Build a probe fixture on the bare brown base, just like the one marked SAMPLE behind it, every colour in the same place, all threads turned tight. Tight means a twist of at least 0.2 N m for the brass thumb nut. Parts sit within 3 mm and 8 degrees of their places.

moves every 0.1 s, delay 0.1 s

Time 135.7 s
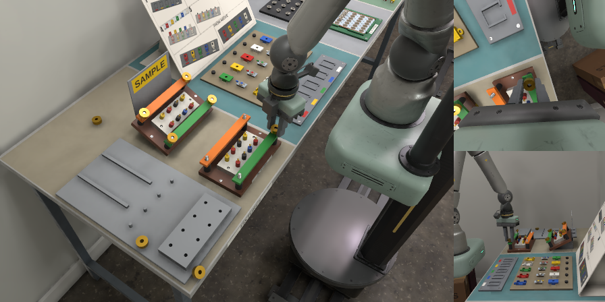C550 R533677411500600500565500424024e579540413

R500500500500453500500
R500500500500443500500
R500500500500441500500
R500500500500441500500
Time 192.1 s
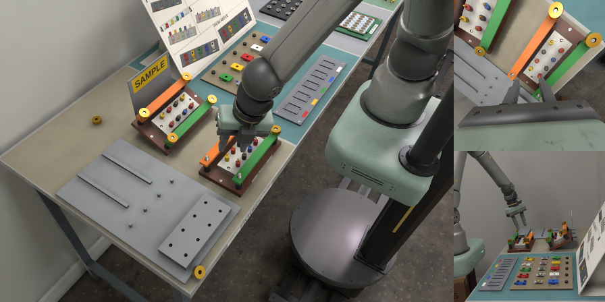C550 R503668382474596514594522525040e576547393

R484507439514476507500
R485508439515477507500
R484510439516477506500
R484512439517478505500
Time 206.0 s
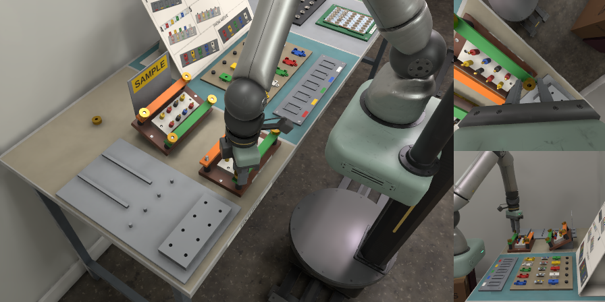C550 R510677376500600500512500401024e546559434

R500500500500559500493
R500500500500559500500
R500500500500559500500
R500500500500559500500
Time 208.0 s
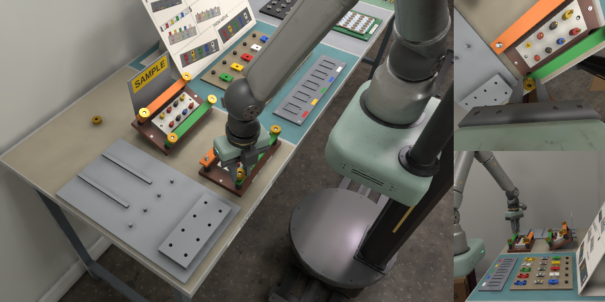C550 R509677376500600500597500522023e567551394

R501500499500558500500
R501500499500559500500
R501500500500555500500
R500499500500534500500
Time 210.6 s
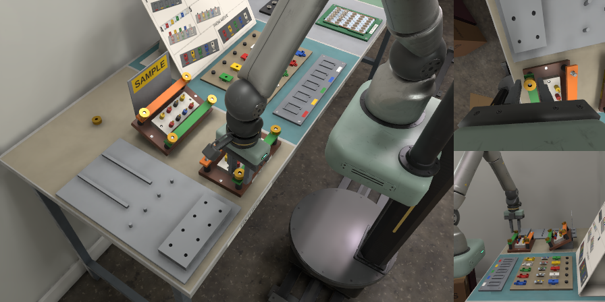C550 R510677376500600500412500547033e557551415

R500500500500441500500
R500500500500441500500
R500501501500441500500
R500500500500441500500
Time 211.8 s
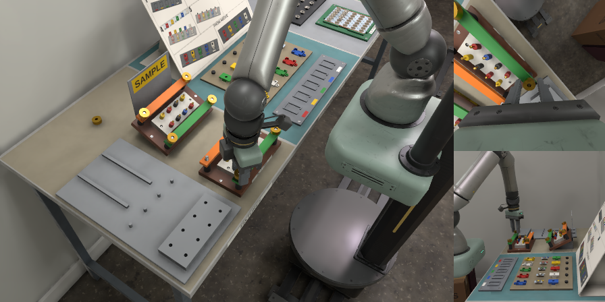C550 R510677376500600500536500407033e544560436

hold
R500500500500525500486
R500500500500550500500
R500499500500559500500
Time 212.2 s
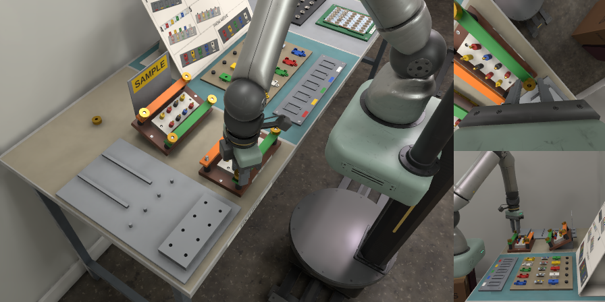C550 R510677376500600500522500403024e545559434

R500499500500559500500
R500499500500559500493
R500499500500559500504
R500499500500559500500
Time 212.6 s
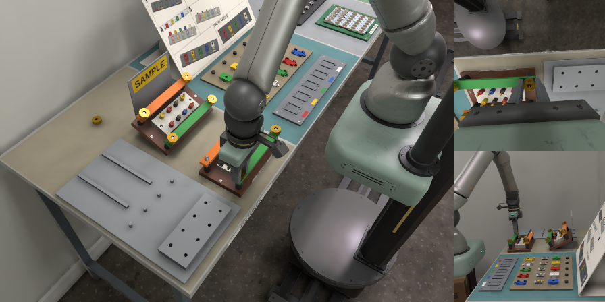C550 R509677376500600500430500429024e551554424

R500499500500559500500
R500499500500559500500
R500499500500559500500
R500499500500559500500
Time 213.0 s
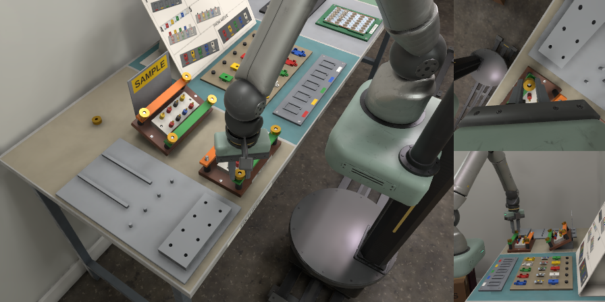C550 R509677376500600500400500499024e554552418

R500499500500559500500
R501499500500559500500
R501499500500559500500
R501499500500559500500e510499481
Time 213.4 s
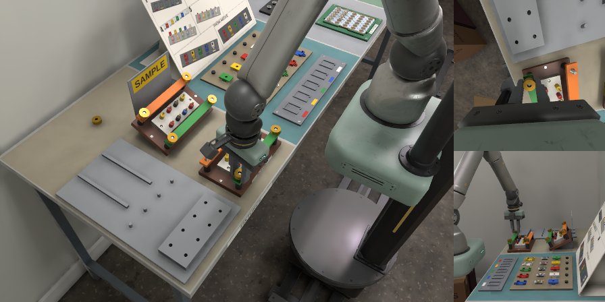C550 R509678376500600500447500585024e559551409

R501499500500559500500
R501499500500559500500
R501499500500559500500
R501499500500559500500
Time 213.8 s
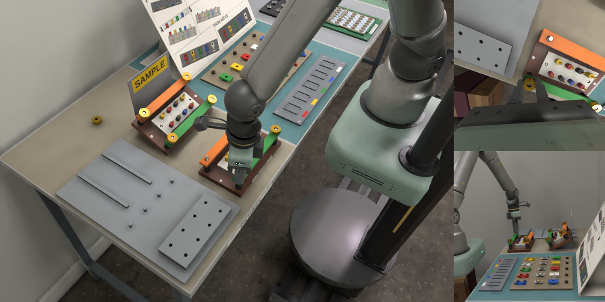C550 R509678376500600500533500594024e563550401

R501499500500559500500
R501499500500559500500
R501499500500558500500
R501499500500558500500
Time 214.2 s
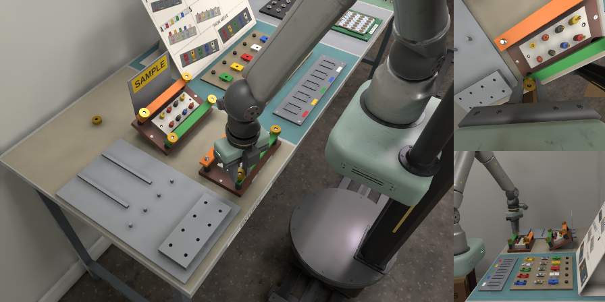C550 R509678376500600500594500533024e567551394

R501499500500559500500
R501499500500559500500
R501499500500555500500
R500499500500534500500
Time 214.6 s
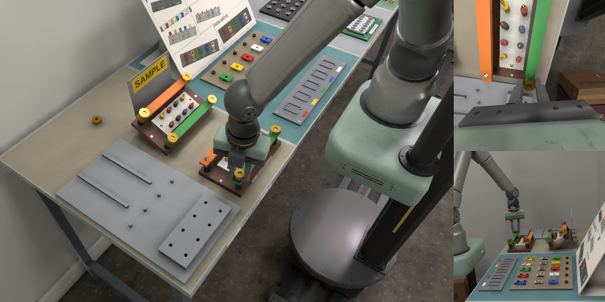C550 R509678376500600500585500448024e570553387

R500499500500512500500
hold
hold
hold
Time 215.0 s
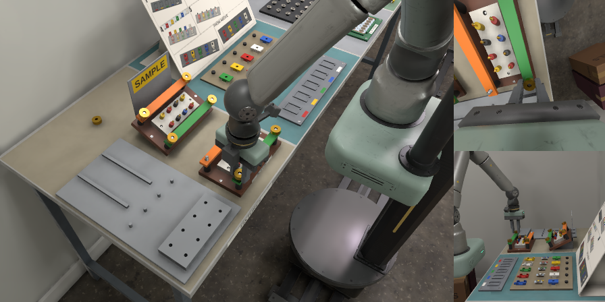C550 R509678376500600500573500432024e571553386

hold
hold
R500498500
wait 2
R500498500500475500510
R500498500500450500500
R501499500500441500500
R501500499500441500500
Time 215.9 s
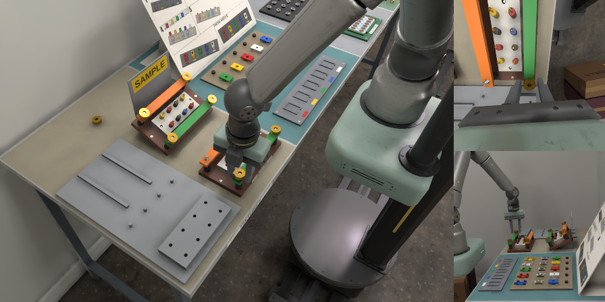C550 R509677376500600500596500474034e568551392

R500500500500441500500
R500500501500441500500
R500500500500441500500
R500500500500441500500
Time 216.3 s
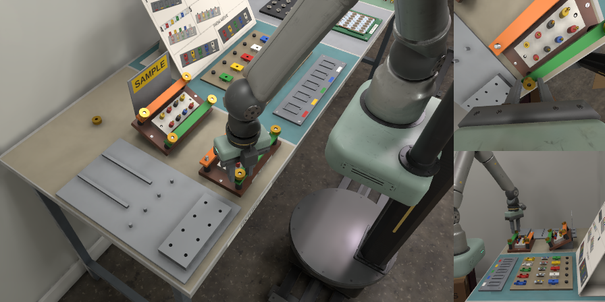C550 R510677376500600500581500559034e565550399

R500500500500441500500e493500512
R500500500500442500500
R500500499500442500500
R500500500500441500500
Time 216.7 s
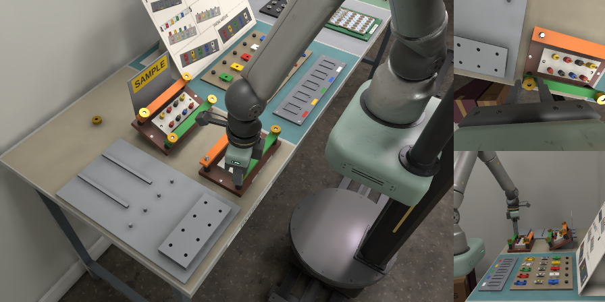C550 R510677376500600500516500599034e562550403

R500500500500441500500
R500500500501441500500
R500500500501441500500
R500500500500441499500
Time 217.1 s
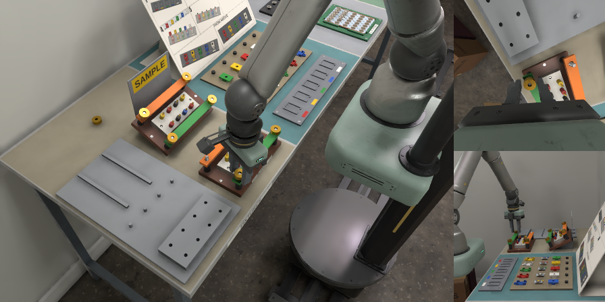C550 R510677376500600500425500566034e558551412

R500500501500441499500
R500500500500441500500
R500500500500441500500
R500500500500441500500
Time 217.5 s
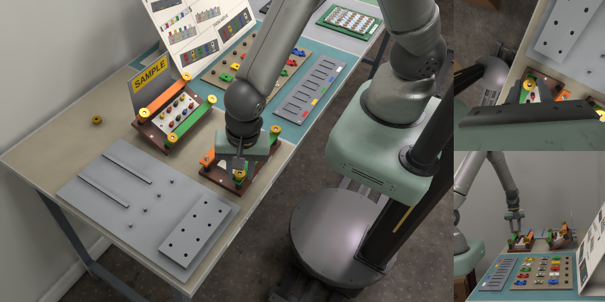C550 R510677376500600500402500482034e553553420

R500501500500442500500
R500500500500442500500
R500500500500441500500
R500500500500441500500
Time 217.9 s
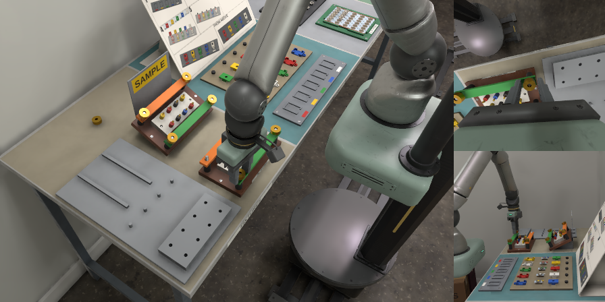C550 R510677376500600500443500418034e550555426

R500500500500441500500
R500500500500445500500
R500501500500466500500
hold
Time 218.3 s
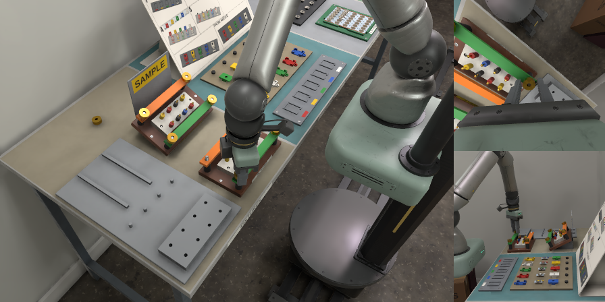C550 R510677376500600500532500405034e544560435

R500500500
hold
hold
R500500500500500499500
R500500500500513499486
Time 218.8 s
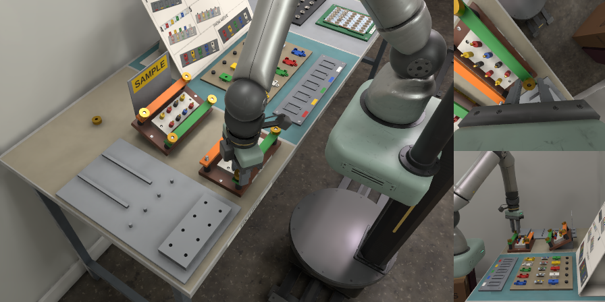C550 R510677376500600500536500407034e544560435

R500500500500537500500
R500500499500553501500e513487478
R500500500500558500500
R500500500500559500500
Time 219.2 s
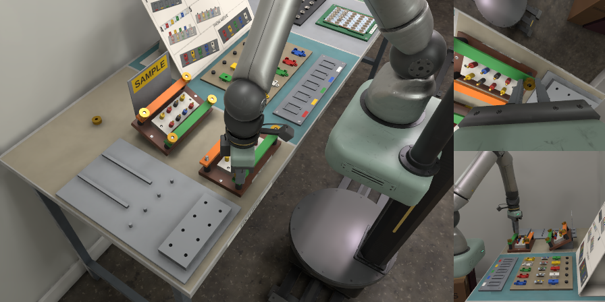C550 R510677376500600500478500402024e548556428

R500500500500559500493
R500500500500559500504
R500500500500559500500
R500500500501559500500
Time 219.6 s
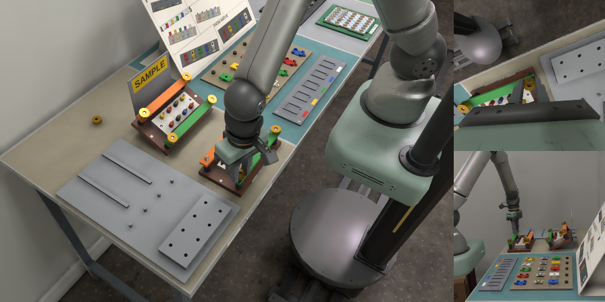C550 R509677376500600500410500456024e553553420

R500500500501559500500
R500500500500559500500
R500500500500559500500
R500500500500559500500
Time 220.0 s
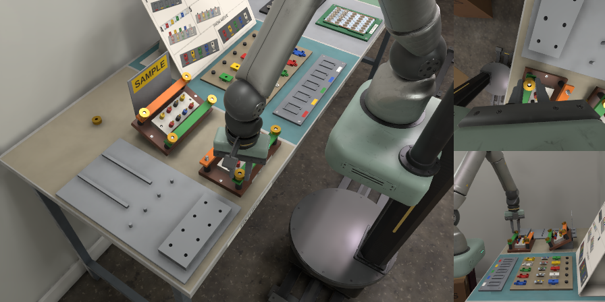C550 R509677376500600500410500543024e557551413

R501500500500559500500
R501500500500559500500
R501500500500559500500
R501500500500559500500
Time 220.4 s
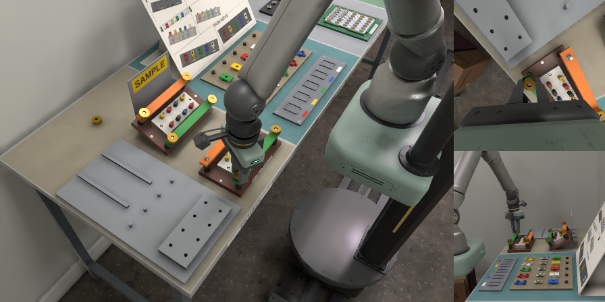C550 R509677376500600500477500597024e561550406

R501500500500559500500
R501500500500559500500
R501500500500559500500
R501500500500559500500
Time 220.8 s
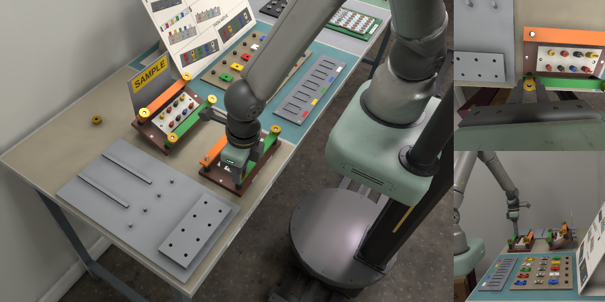C550 R509678376500600500553500585024e563550401

R501500499500559500500
R501500499500558500500
R501500499500559500500
R501500500500559500500e510504480
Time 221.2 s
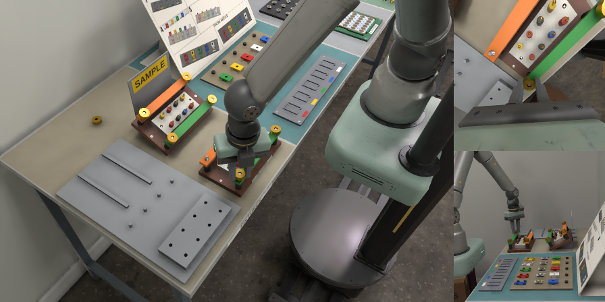C550 R509678376500600500600500501024e568551392

R501500500500559500500
R501500499500545500500
R500499499500522500500
hold
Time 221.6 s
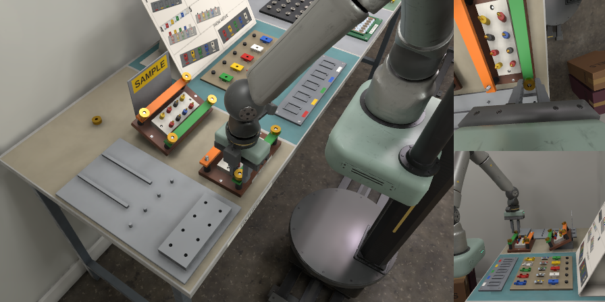C550 R509678376500600500577500436024e571553386

hold
R500499500500476500510
R500500500500453500500
R500500500500445500500
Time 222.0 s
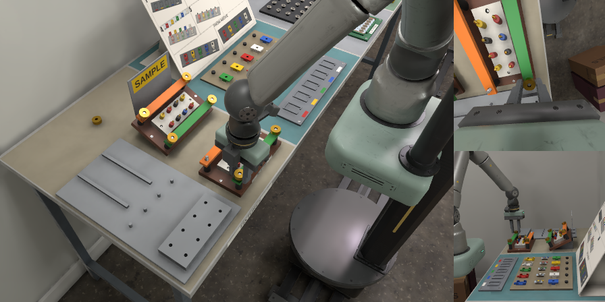C550 R509677376500600500587500451034e570552389

R500500500500445500500
R500500500500446500500
R500500500500446500500
R500500500500445500500
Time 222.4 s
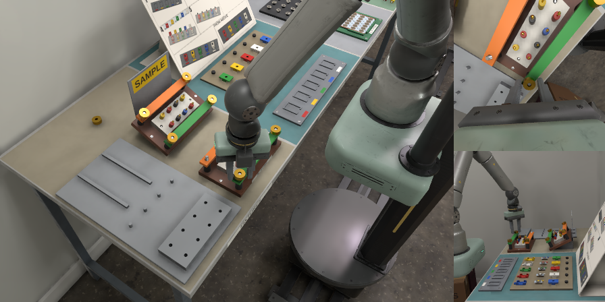C550 R509678376500600500595500531034e566551396

R500500501500445500500
R500500500500446500500
R500500500500446500500
R500500500500446500500
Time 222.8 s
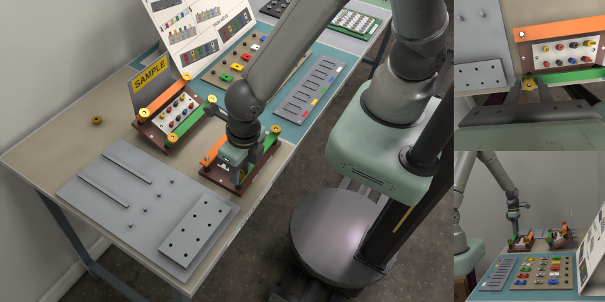C550 R509678376500600500550500586034e563550401

R500500500500446500500
R500500500501446500500
R500500500501446500500
R500500500500446500500
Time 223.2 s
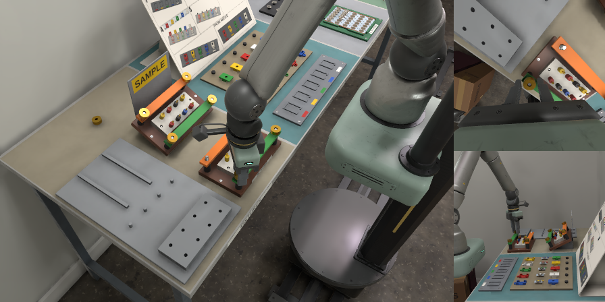C550 R510677376500600500471500596034e560550407

R500500500500445499500
R500500500500445499500
R500500500500446500500e494503512
R500500500500446500500
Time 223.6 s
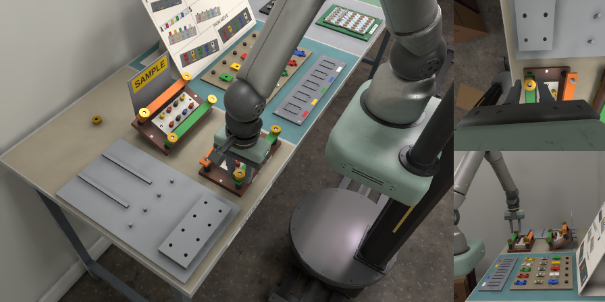C550 R509677376500600500409500542034e556551414

R500500499500446500500
R500500500500446500500
R500500500500449500500
R500500500500469500500
